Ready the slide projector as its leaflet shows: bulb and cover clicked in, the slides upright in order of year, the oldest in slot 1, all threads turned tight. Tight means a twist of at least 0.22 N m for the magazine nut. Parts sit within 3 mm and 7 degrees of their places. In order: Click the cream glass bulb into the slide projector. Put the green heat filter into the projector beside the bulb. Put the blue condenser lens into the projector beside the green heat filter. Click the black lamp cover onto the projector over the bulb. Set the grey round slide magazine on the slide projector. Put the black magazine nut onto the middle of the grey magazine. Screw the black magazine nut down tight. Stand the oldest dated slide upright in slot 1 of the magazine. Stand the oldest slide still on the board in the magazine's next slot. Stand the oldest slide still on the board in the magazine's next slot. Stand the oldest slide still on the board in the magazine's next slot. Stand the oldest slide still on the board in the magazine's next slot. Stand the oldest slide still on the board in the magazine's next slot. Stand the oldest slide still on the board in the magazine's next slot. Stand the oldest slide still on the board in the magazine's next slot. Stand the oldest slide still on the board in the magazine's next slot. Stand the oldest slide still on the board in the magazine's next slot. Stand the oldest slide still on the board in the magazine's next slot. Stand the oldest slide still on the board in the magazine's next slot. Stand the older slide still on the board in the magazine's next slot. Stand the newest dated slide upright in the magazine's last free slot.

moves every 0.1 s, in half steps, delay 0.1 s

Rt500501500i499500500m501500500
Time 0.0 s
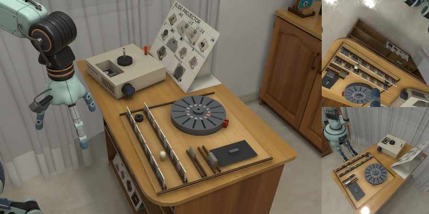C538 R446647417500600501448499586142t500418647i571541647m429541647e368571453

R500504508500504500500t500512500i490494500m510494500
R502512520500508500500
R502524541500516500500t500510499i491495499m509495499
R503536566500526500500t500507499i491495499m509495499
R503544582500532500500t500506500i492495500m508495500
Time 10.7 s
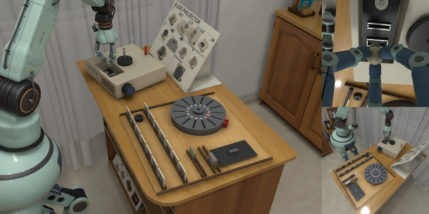C538 R442699593500600499598500520017t500483646i514508646m486508646e419591525

R479538548502502499500
R492538517i488493494
R500522500t500508496i490495495m511494495
Rt500507497i492496496m508495496
hold
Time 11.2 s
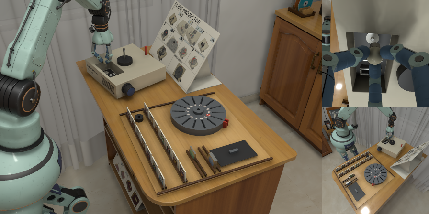C538 R438706601500600499598500519017t500483646i514508646m486508646e419596531

hold
R499510496502500501500i492495496m509494496
R498522494505500503500
R498530494507498502500
R498534494
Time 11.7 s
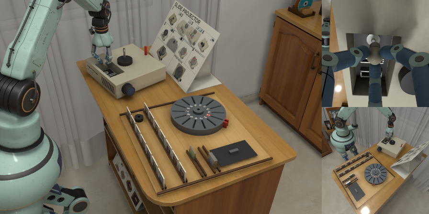C538 R438709601499600502598501519017t500483646i514508646m485508647e420597531

R499532496
R499528498
R500524500
R500524500
R500522500500500500500t500509496i490494495m511494494
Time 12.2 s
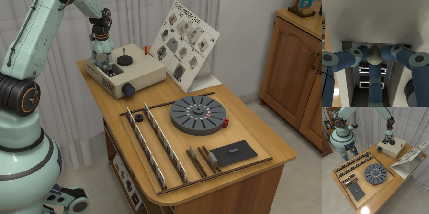C538 R438716600499600504598500520017t500483646i514508646m486507646e420599533

Rt500510496i488494495m511494494
R499508498i486493493m513493493
R499502498
R500494500
R499490498
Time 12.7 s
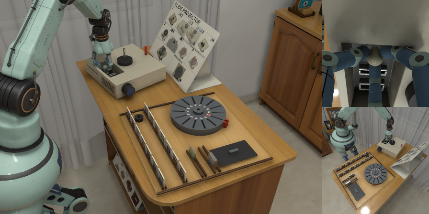C538 R438716600499600504598500520017t500483646i514507646m486507646e420598532

R501490498
hold
hold
R500490500t500505498i492496497m507496497
Rt500501500i499500500m500501500
Rt500498500i502501500m498501500
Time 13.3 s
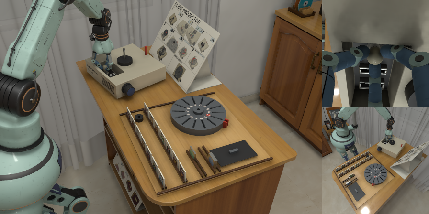C538 R438715600499600503598500520018t500482647i516508647m486508647e420598532

R500492500t500498499i502501499
R500494500
R500492500t500499500
R500478500i501501500m498501500
R503464495m498502500
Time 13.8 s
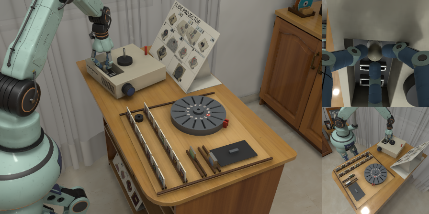C538 R438712600499600504598500520023t500480646i517509646m484509646e420597531

R516448475
R532442453t500503500i497499500m502500500
R546456430498498501500t500503499i496498498m504498498
R557478417498496501500t500503500i498499500m502499500
R561492409t500503499i496498498m504497498
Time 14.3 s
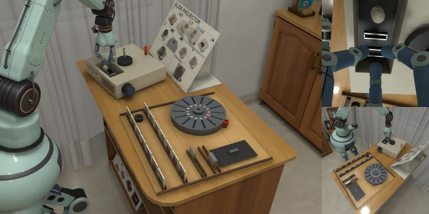C538 R447701586499600504598500522018t500482646i515508645m486509645e421587518

R563498409498498499500t500499501i502501501m498501501
R563500409498496499500t500503499i496498499m504498499
R561500409t500499500i502502501m498501501
R561500409498496499500t500503499i496498499m504498499
R563502409t500499501i502501501m498501501
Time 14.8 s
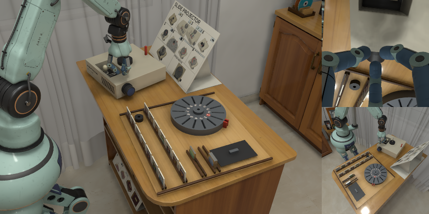C538 R464700562499600503597500524015t500484646i514508645m487508645e425582505

R563502409498498499500t500499501
R561502407498498501500
R561500409498496499500
R561500409498496499500
R563502409
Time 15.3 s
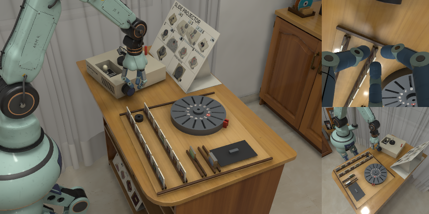C538 R481701537499600503596500527018t500483646i515508646m486509646e429580496

R563502409498498499500
R563502409498496499500
R561502409498496499500
R561500409498498499500
R563500409498498499500
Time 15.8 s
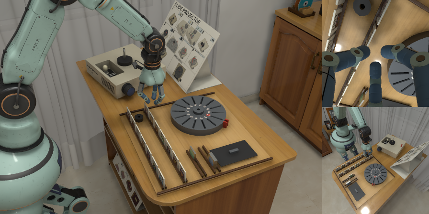C538 R498701512499600502595500530018t500483646i515508646m485509646e435582488

R562502407496496499500
R562502407
R561502409498498499500
R562500411498496499500
R563502409
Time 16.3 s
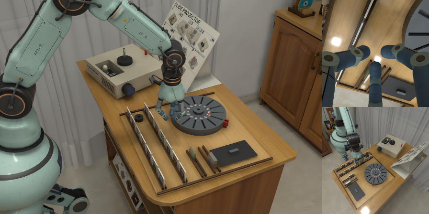C538 R515701487499600501594500533018t500483646i515508646m485509646e445587481

R563506409498498499500
R562510411498496499500
R555516417
R539522441
R522526467
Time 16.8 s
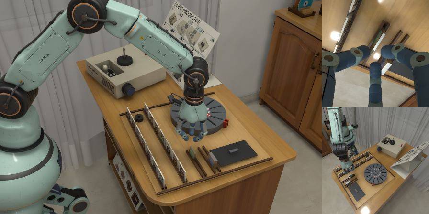C538 R530705465499600500594501535018t500483646i515508646m485509646e456596472

R509516489
hold
R500500500
hold
R501502502500498500500
R500512508
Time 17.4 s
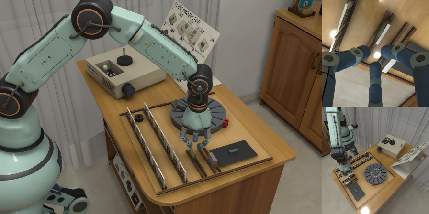C538 R531707464500600500594500535018t500483646i515508646m485509646e458598471

R501524516
R500540523
R502552527498500499500
R501548518
R500536506500498500500t500505500i496498500m503498500
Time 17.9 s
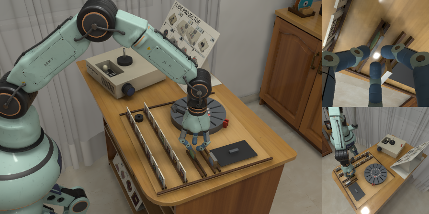C538 R531716469500600499593501536018t500483646i515508646m485509646e462602474

R500518500
R499508498t500505500m504498500
Rt500505500i496498500m504498500
Rt500499500i496498500m504498500
Rt500499500i496497500m499500500
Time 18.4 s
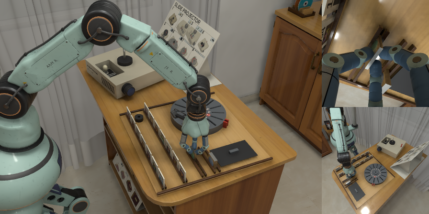C538 R531720469500600499593501536009t500489647i511507647m489507647e463603474

Ri495496500
Rt500502499i499499499m501499499
Rt500506497i495497496m507495497
Rt500510495i491494493m512493494
Rt500512494i488492492m513492493
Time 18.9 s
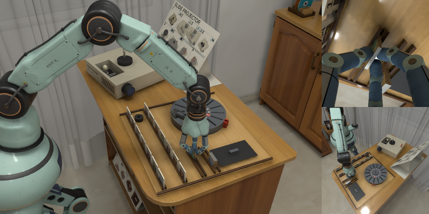C538 R531720469500600499593501536005t500488646i507505646m492505646e463603474

Ri490492493
Rm509493494
R500498500
R500484500i491492494
R497466505
R485448521500492500500
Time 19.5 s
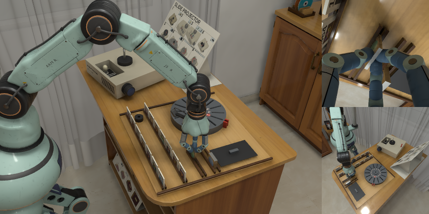C538 R531716469500600499593500536002t500489646i506505645m494505645e461602474

R471440542499482498500
R454450563499474498500i491491494m508492494
R444468579500466500500
R440482586500464500500
R440488586499464498500i489493493m511493493
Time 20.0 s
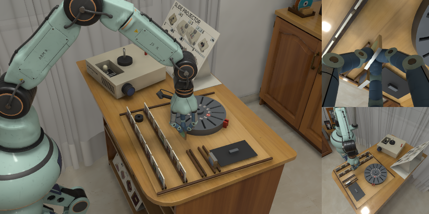C538 R519705487502600499581499559002t500488646i506505645m493505645e448590481

R440488586499464498500
R438490587502462499500
R438490587500462500500
R440490586499464498500
R440490586499464498500
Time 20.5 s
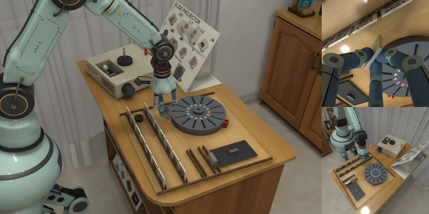C538 R502703510505600499556498583002t500489646i506505645m494505645e437583489

R440492586499462498500
R438492587500462500500
R438492587500464500500
R440492586499464498500
R440492586499464498500
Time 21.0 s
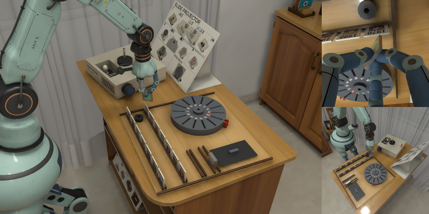C538 R485700533507600500524499597002t500489646i506505645m494505645e428580495

R438492587499464498500
R438492587498462499500
R438492587498462499500
R438494587498464499500
R440496586499464498500
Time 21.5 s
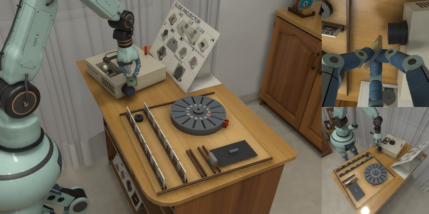C538 R469698557510600500490501599002t500489646i506505645m494505645e423580503

R440496586498464499500
R440496586498464499500
R440500586498464499500
R438504587498462499500i490492493
R439510584497464497500
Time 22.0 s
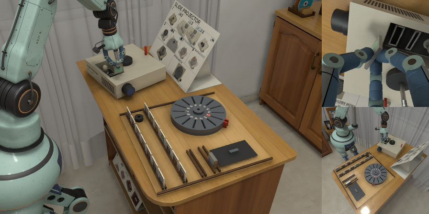C538 R452698580512599500456505590002t500489646i506505645m494505645e419584514

R448526573497470497500
R459544558499476498500
R478548531500486500500
R492538509
R500522500
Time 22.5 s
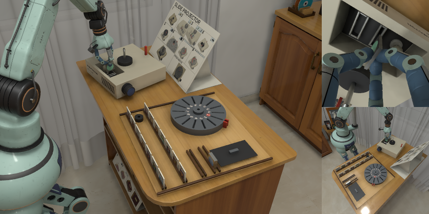C538 R443707593513599500441508581002t500489646i506505645m494505645e418591526

hold
hold
hold
R499508496504498501500
R496516495506496500500
R496516493
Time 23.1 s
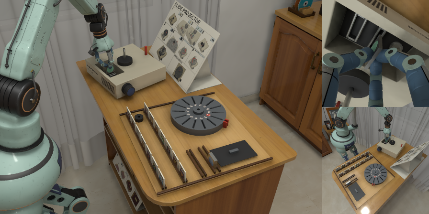C538 R443710592513599503440506580002t500489646i506505645m494505645e418591526

R494512495
R498512501496500507500
R503512503491500513500
R507514504491500513500
R507512504493500510500
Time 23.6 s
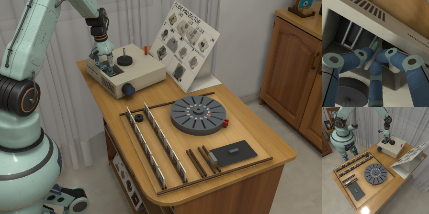C538 R442713592507600500440505580002t500489646i506505645m494505645e420594528

R505508503
R502502501499500502500
R500500500
hold
hold
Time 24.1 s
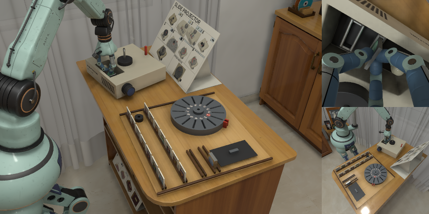C538 R443715592503600497439504579002t500489646i506505645m494505645e421596530

hold
Rt500505498i495495497m505496497
R500498500t500501500i499500500m501500500
Rt500498500i502501500m498501500
Rt500496500i504502500m496502500
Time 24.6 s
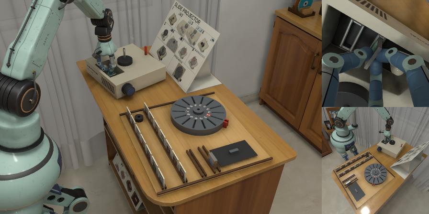C538 R443714592503600497439504579005t500487647i507506646m493506646e421596530

Rt500495499i507503500m494503500
Rt500495500m494503501
R500496500t500498500i505502501m495502501
R500492500
R500480500i503501500
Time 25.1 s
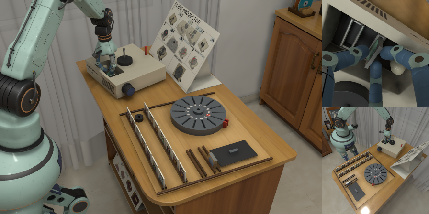C538 R443714592503600497439504579018t500482647i514509646m486509646e421596529

R501464498
R515448479500508500500i501500500m499500500
R529440458500516500500t500495500i505502500m495502500
R549454438500524500500
R561476422500530500500m496502500
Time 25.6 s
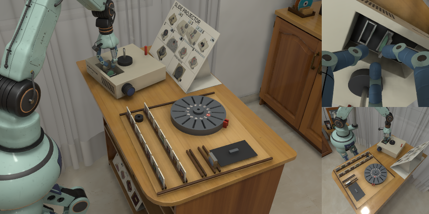C538 R449701584503600497448504586026t500478647i518510646m482510646e421588520

R565492416500532500500t500499500
R565498414500532500500
R565500414500534500500
R565500414499534498500
R565500414499534498500
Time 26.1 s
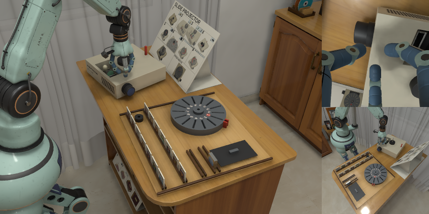C538 R467700561502600498477503597030t500477647i520511646m480511646e426583507

R565500414500532500500
R567502414500532500500
R567502414500534500500
R565500414499534498500
R565500416499534498500
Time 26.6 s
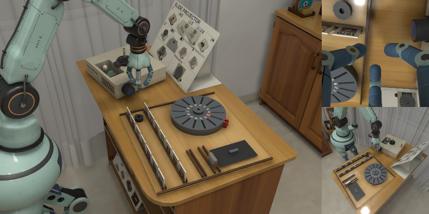C538 R485701538501600498508502600030t500477647i520511646m480511646e431582498

R565502414499534498500
R565502414500532500500
R565502414500532500500
R565500414499534498500
R565502414499534498500
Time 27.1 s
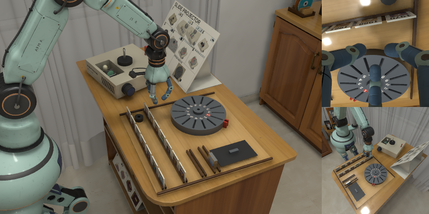C538 R502701515501600499539501592030t500477647i520511646m480511646e438584491

R567500414499532498500
R565502414500532500500
R565502414500534500500
R565502414499534498500
R565500414499534498500
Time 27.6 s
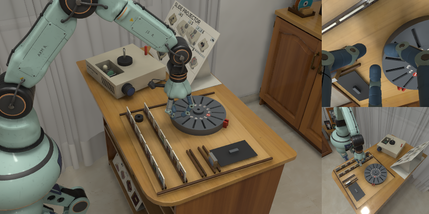C538 R520701492500600499566500575030t500477647i520511646m480511646e448590483

R565500414500534500500
R567502414500534500500
R567504414499532498500
R563504417498532499500
R561510418498532501500
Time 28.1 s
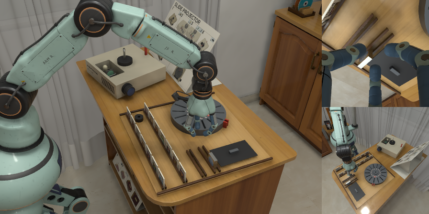C538 R538702469500600499586501552030t500477647i520511646m480511646e460600473

R559518422500530500500
R543524446499522498500
R523524470499512498500
R507514490
R501504498
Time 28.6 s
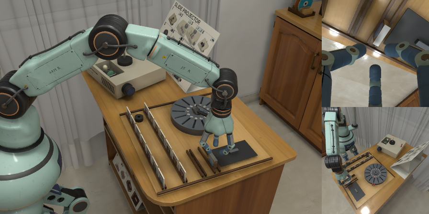C538 R548707456499600499593501536030t500477647i520511646m480511646e468611467

R500500500
hold
R501502502
R502512508
R503524516
R502542522500502500500
R502556522
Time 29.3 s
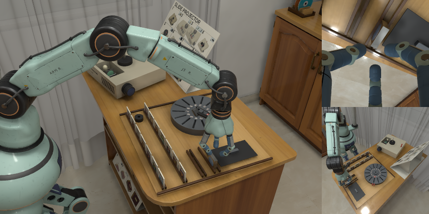C538 R548710458500600499593501536030t500477647i520511646m480511646e469613468

R502550514
R502536506t500505500i496498500m504498500
R500518500501500498500i492496500
R500508500t500505500i496498500m504498500
Rt500505500i496498500m504498500
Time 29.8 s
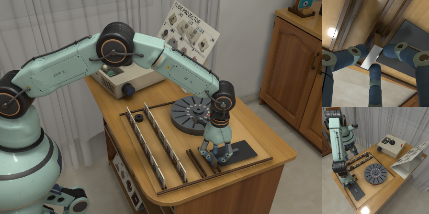C538 R548720461500600500594500535021t500481647i516509646m483510646e471617469

Rt500501500i497498500m504498500
Rt500501500i499500500m501500500
Rt500506497i494496497m506496497
Rt500512494i489493493m511493493
Rt500514493i486491491m514491491
